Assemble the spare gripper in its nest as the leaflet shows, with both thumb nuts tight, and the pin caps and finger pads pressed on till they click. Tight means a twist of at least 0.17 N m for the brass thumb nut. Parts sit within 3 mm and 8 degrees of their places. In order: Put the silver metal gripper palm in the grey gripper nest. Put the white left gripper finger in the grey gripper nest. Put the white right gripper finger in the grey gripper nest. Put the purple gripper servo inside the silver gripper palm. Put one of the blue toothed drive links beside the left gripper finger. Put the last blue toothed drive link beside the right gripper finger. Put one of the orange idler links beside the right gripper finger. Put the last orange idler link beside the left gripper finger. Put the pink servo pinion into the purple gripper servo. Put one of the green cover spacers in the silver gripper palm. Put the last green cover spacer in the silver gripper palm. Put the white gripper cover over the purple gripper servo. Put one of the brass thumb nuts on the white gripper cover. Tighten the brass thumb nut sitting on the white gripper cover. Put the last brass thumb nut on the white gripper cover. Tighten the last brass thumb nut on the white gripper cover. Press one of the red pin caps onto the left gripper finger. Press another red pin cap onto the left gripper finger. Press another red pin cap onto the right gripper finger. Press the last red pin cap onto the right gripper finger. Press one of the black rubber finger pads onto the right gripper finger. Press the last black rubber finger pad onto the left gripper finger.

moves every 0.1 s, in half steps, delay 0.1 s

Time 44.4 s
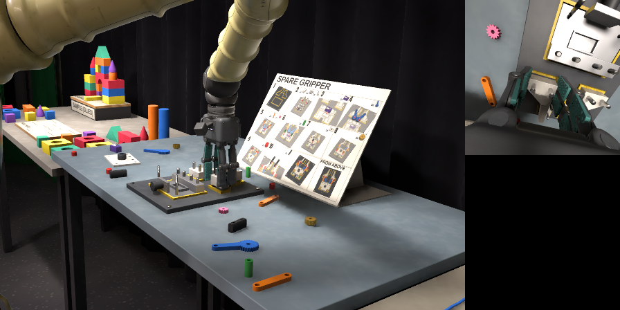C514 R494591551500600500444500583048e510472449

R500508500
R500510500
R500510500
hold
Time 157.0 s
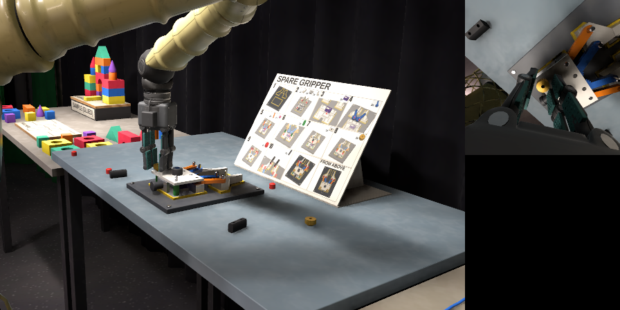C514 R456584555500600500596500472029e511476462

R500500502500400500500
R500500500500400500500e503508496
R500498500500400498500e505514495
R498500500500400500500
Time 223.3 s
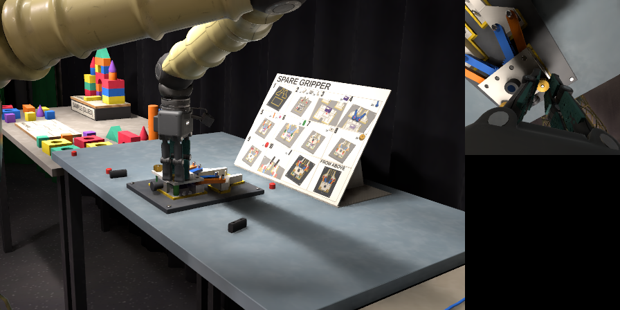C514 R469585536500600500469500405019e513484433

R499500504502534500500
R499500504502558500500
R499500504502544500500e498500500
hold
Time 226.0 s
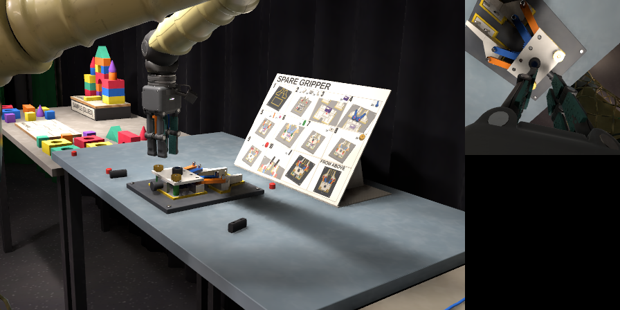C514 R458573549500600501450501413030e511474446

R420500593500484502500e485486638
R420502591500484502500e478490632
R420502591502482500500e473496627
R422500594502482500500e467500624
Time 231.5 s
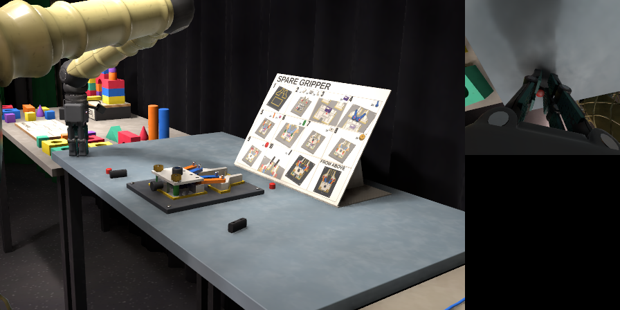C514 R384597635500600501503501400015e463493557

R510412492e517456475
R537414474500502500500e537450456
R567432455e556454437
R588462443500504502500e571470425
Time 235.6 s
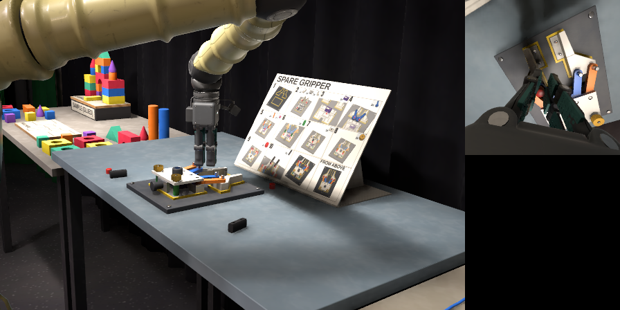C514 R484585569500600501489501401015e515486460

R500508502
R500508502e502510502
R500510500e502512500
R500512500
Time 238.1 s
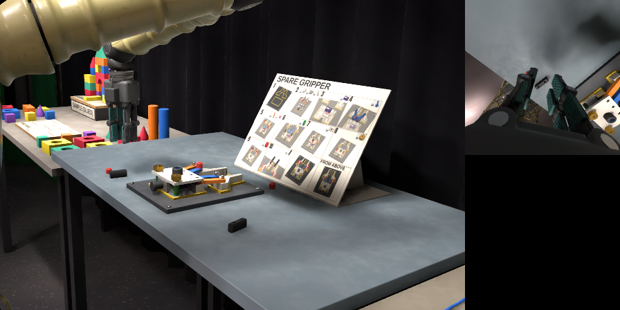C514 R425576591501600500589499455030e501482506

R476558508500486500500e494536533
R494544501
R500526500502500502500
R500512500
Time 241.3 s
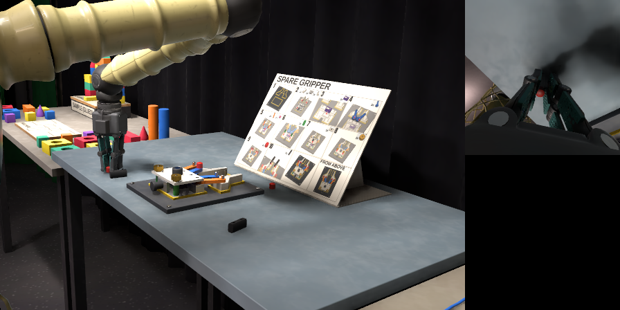C514 R418597594501600500595500469015e499494517

R504418499e502456476
R530412493500496500500e510452455
R560424484500494500500e522464433
R587452477500492500500e533484417
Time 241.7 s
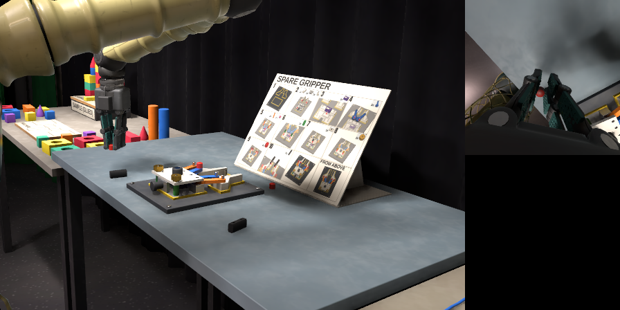C514 R423579593501600501596500470015e500485511

R606482475498490500500e538502411
R613498474498488500500e536512413
R613500474498488498500e532512416
R613500472500488498500e525512419
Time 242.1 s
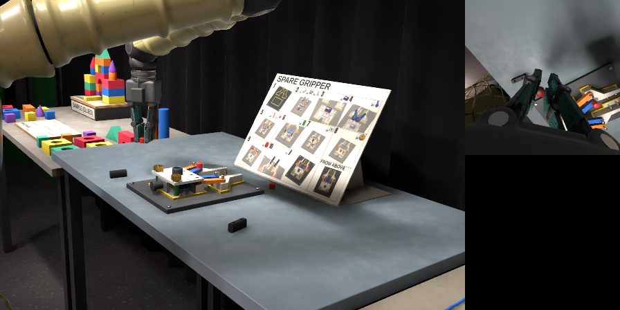C514 R446575587500600501598500478015e508484493

R609500473500490498500e522512423
R602504476500490498500e516512434
R589510480500490498500e515516442
R564522485
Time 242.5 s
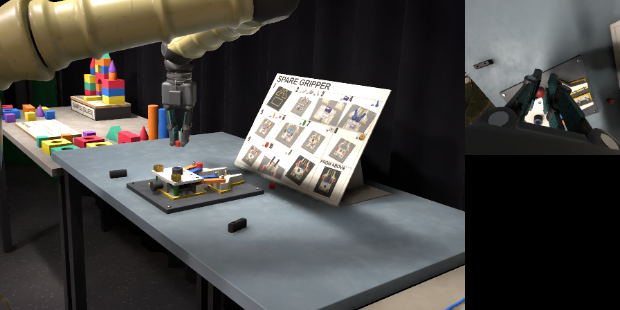C514 R469575582500600501599500486015e513487475

R543530489500496498500
R519528495
R504520499
hold
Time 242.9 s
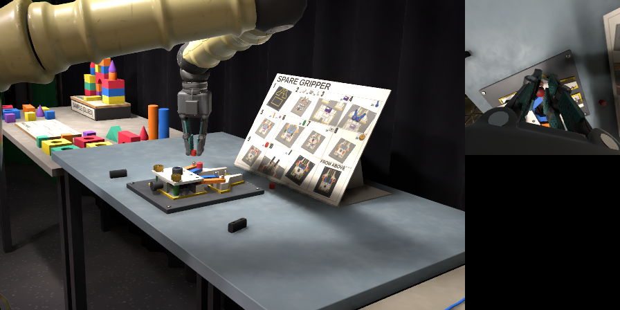C514 R477581580501600502599499489015e515490470

R498504502
hold
hold
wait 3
R500500498498500502500
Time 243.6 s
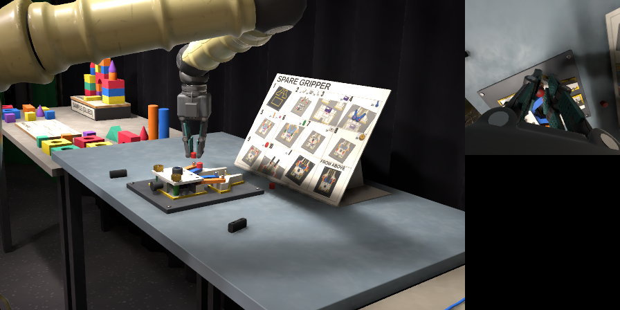C514 R477582580501600502599499489015e515491470

R501504496
R501506496498500502500
R500508498
R500508500
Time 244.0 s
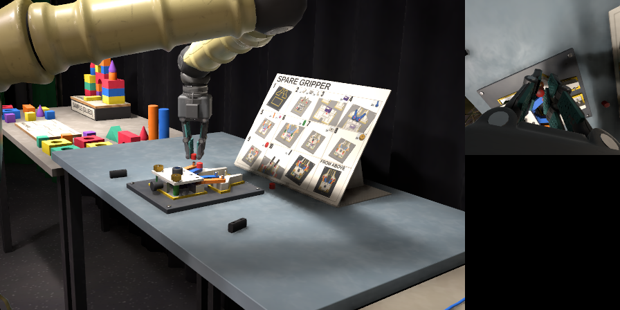C514 R477583579500600500599500489015e515491470

R500510502
R500510502e502510500
R498510500e502510500
R498510500e502508498
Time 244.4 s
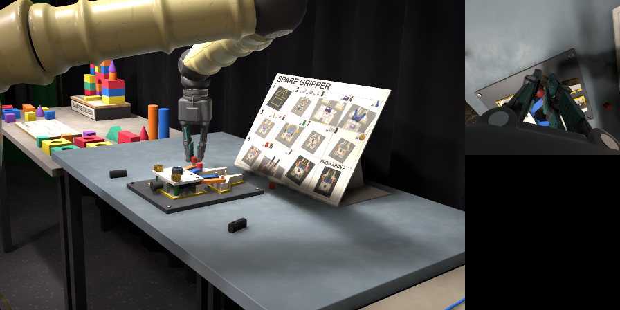C514 R477585579500600500599500489015e515493471

R500508500
R500510500
R500510500
R498510500
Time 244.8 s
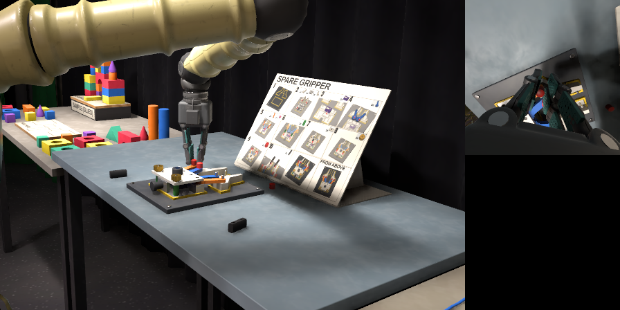C514 R477586579500600500599500489015e515494471

hold
hold
R500504500
R500502500502500500510
R500502500502500500503
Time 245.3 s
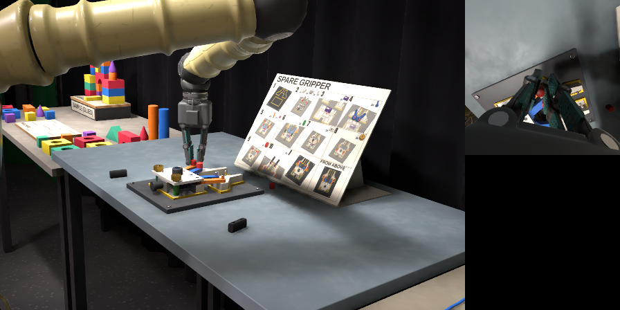C514 R477587579500600500599500489015e515494471

R498498500
R498484500
R502470498500502500500
R515454495498508500500e499484482
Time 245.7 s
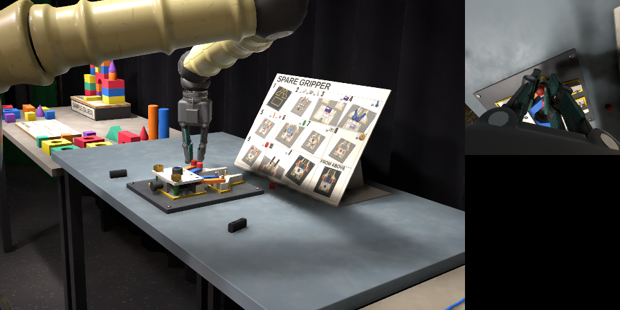C514 R477585579500600501599500489018e515493470

R534446490498518500505
R565460479500536500500
R593480468500552500505e505496440
R609494461500558500500e505508438
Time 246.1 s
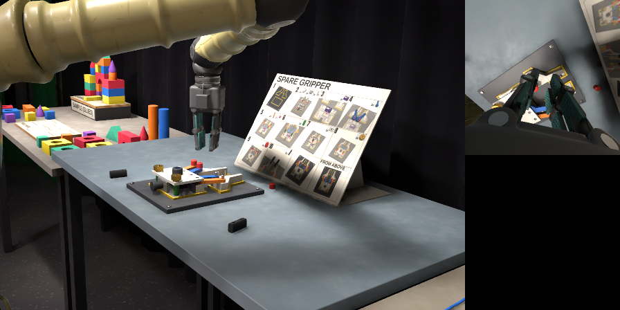C514 R487576576500600500595500469025e515489464

R611500461500560500504e503506442
R608502463500560500500e501506451
R604506464498558500500e501508460
R587528469498548498500e503516472
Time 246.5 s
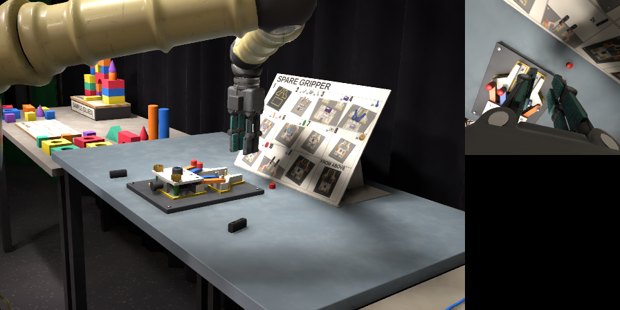C514 R512576567499600501572501430030e516490451

R565550477500536498500e505524485
R537560486500522498500e505526497
R515554495e504522503
R502538500500502498500
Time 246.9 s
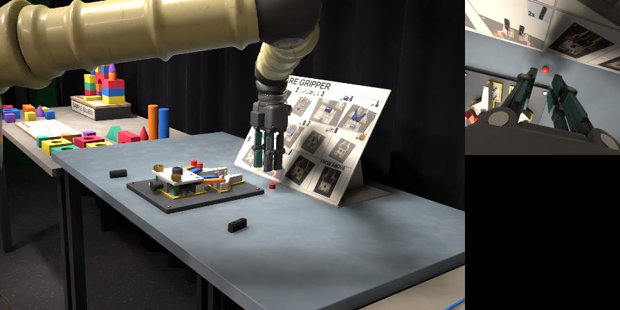C514 R524586563499600500553501415030e517495447

R500520502
R498508500
R498504500
hold
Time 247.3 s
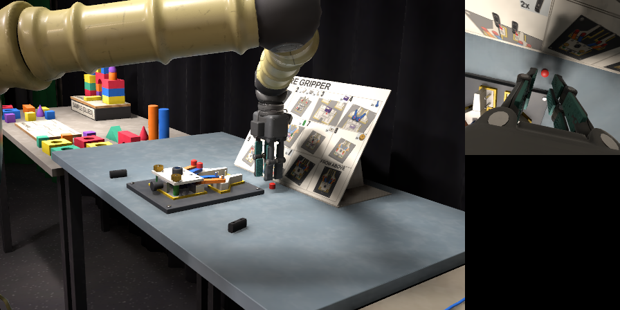C514 R524590563500600500553500415030e517497448

hold
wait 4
R498508500
R498518500500500502500
R500526500
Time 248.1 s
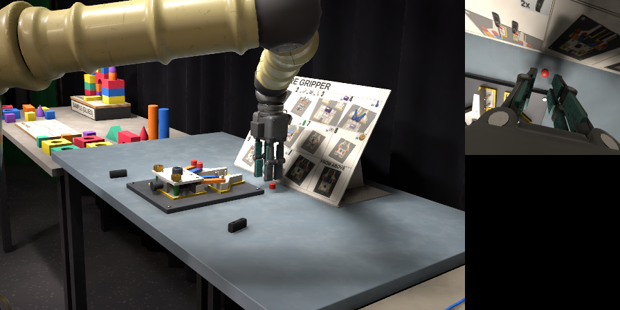C514 R524591563500600501553500415030e517497448

R500528500
R498522500e502512500
R498514500e502512500
hold
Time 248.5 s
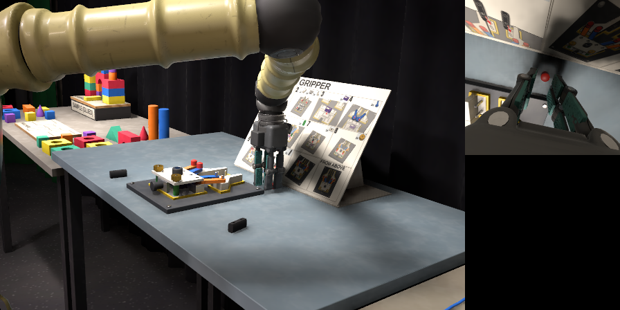C514 R524596563499600500553501415030e517500449

hold
R498500502500500500492
hold
R500498500
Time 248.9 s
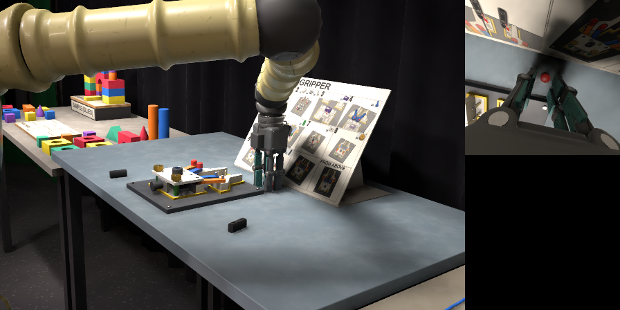C514 R524598563499600500553501415030e518501449

R500498500
hold
R498500500500500500478
hold
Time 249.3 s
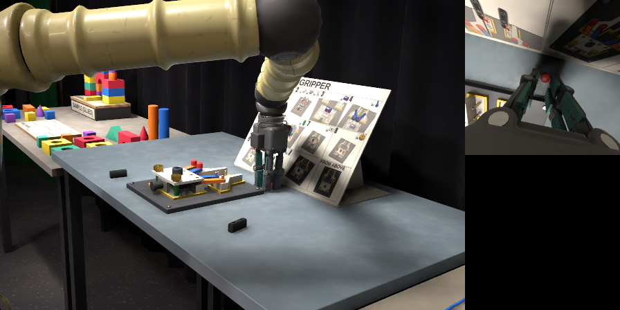C514 R524598563499600500553501415022e518501449

hold
hold
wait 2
R500486502
R498470500
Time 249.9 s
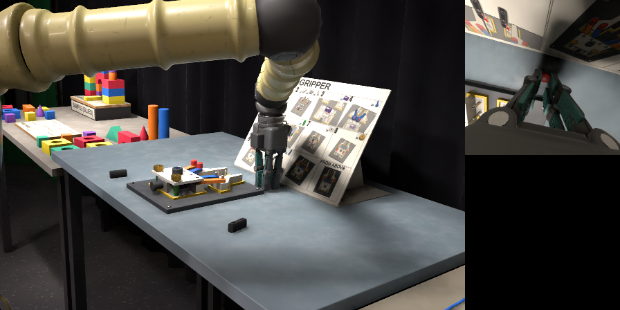C514 R524598562499600500553501415014e518501449

R496444499500498500500e496478487
R491424496500494500500e495474483
R471418480500478500500e492466466
R443430465500460500500e492474456
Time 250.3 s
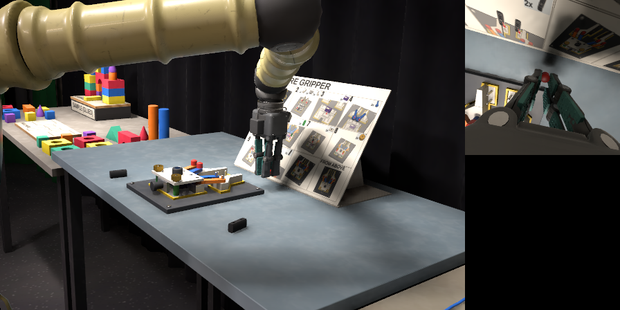C514 R524589562499600501554501416014e517496446

R421456453498446502500e493486452
R414484446498440502500e493496450
R418502448500442502500e494504456
R425506454500448502500e495504462
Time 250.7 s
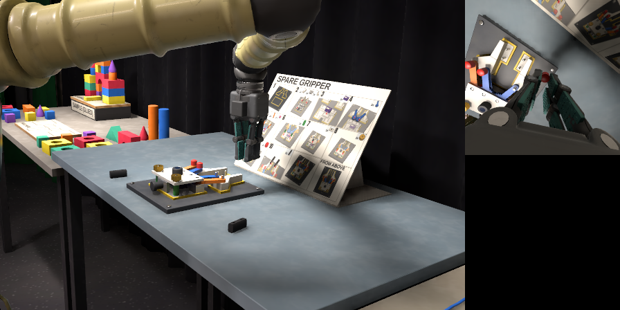C514 R508577553500600500581500442014e515492435

R439514465500458502500e496506475
R456520476500470500500e499510486
R478520488500484500500
R492518497
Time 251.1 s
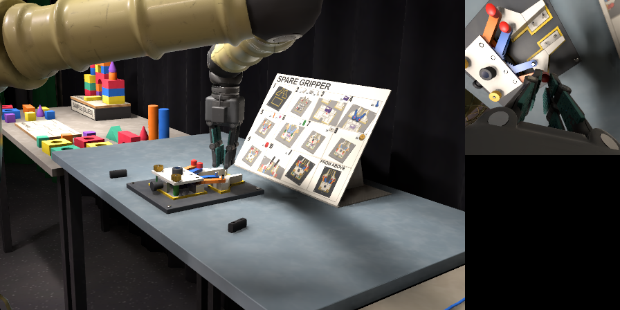C514 R495579545500600501595500470014e514493429

R498510500
hold
R500500500
hold
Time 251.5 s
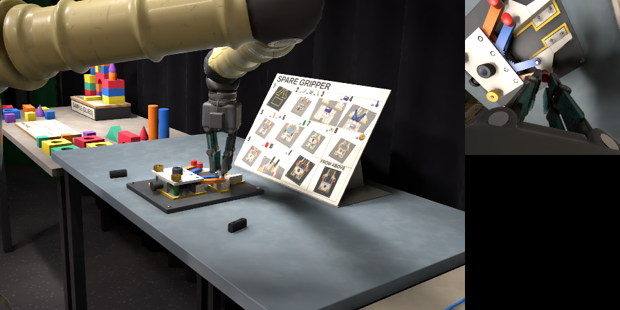C514 R494582544499600501596501472014e514494429

hold
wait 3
R498500502
hold
hold
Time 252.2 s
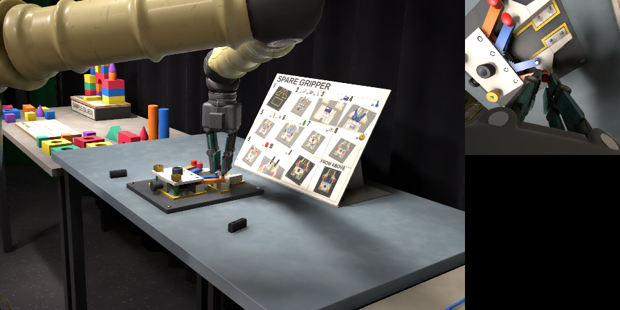C514 R494582544500600501596501472014e514494429

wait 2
R500502498498500502500
R500506498
R500508498
R500510500
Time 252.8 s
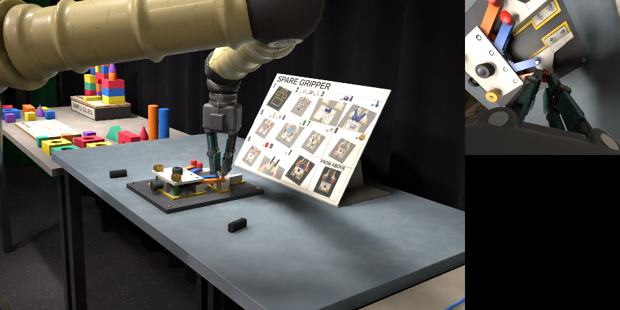C514 R495583544499600500596501472014e515495429

R498510500
R498510500
R498508500
R498510500
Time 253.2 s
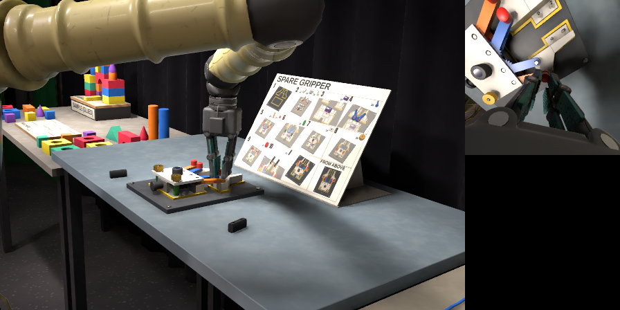C514 R495585544499600500596501472014e515495430

R500512502
R500510502
R498508500
R498512500
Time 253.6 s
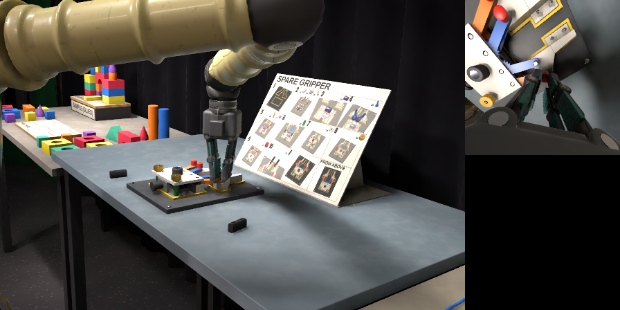C514 R495586544499600500596501472014e515496430

hold
hold
R498506500
R498502500498500502510e502510502
R498502500498500500504e502508500
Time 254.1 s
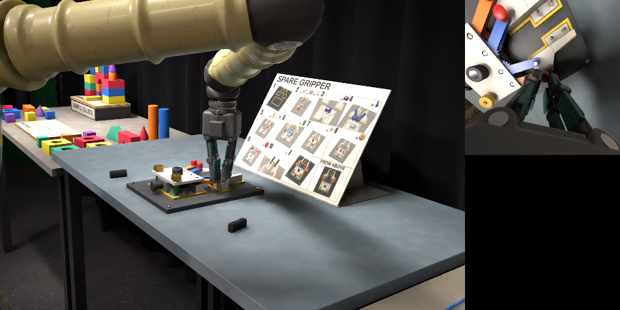C514 R495587544499600500596501472015e515496430

R500498500500500500500
R500482502
R499466506500502500500
R498450522500512500500
